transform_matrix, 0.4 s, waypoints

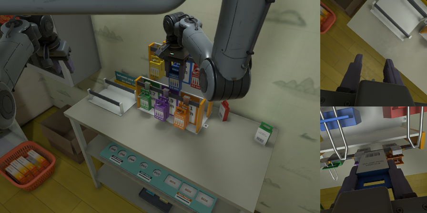R 405 -151 269, 0 -3 -100, -50 -86 3, 51. L 366 271 322, 34 0 -94, 0 -100 0, 40. Base. Camera -356 -109 753, 76 2 -65, 2 -100 -1
right matrix: 0.864 -0.504 0.000 0.405 -0.504 -0.863 -0.031 -0.151 0.015 0.027 -1.000 0.269; gripper: 0.051
left matrix: 0.939 -0.001 0.343 0.366 0.000 -1.000 -0.001 0.271 0.343 0.000 -0.939 0.322; gripper: 0.040
base: 0.000 0.000 0.000

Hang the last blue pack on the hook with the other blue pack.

right matrix: 0.855 -0.519 0.001 0.442 -0.519 -0.855 -0.003 -0.129 0.002 0.002 -1.000 0.254; gripper: 0.050
left matrix: 0.940 -0.001 0.342 0.366 0.000 -1.000 -0.002 0.271 0.342 0.002 -0.940 0.322
